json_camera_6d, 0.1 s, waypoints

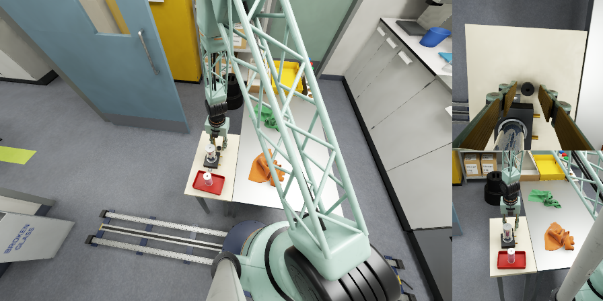R -48 -30 994, 0 53 85, 97 20 -12, 52. Camera 870, 0 -52 -85
{"arm": {"position": [-0.048, -0.030, 0.994], "rotation": [0.230, -0.828, 0.512, 0.973, 0.195, -0.120], "gripper": 0.052}}

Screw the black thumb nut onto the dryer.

{"arm": {"position": [-0.048, -0.025, 1.002], "rotation": [0.228, -0.828, 0.513, 0.974, 0.196, -0.117], "gripper": 0.052}}
